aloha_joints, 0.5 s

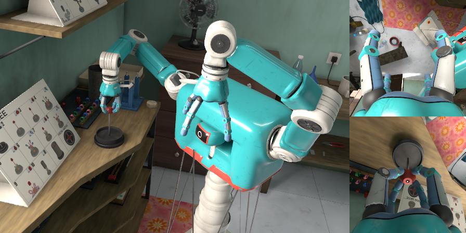R joints 56 110 -37 130 114 -90 23, 306 -406 979, -2 0 -100, 95 30 -2, 31, tips 0 -19 123, 20 0 123, 0 24 124, -24 0 123. L joints 140 56 -91 70 -47 115 -41, 412 203 1261, 0 0 -100, 0 -100 0, 126, tips 0 73 123, 73 0 123, 0 -73 123, -73 0 123. Torso joints 353. Base. Camera 975 662 1679, -61 -62 -49, -75 65 10
[2.447, 0.985, -1.595, 1.227, -0.820, 2.009, -0.716, 1.00, 0.000, 0.073, 0.123, 0.073, 0.000, 0.123, 0.000, -0.073, 0.123, -0.073, 0.000, 0.123, 0.969, 1.920, -0.650, 2.262, 1.998, -1.569, 0.402, 0.24, 0.000, -0.019, 0.123, 0.020, 0.000, 0.123, 0.000, 0.024, 0.124, -0.024, 0.000, 0.123, 0.353, 0.000, 0.000, 0.000]

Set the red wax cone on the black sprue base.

[2.447, 0.985, -1.595, 1.227, -0.820, 2.009, -0.716, 1.00, 0.000, 0.073, 0.123, 0.073, 0.000, 0.123, 0.000, -0.073, 0.123, -0.073, 0.000, 0.123, 0.871, 1.906, -0.721, 2.310, 1.887, -1.428, 0.413, 0.13, 0.000, -0.014, 0.121, 0.014, 0.001, 0.120, 0.002, 0.014, 0.120, -0.015, 0.001, 0.120, 0.353, 0.000, 0.000, 0.000]
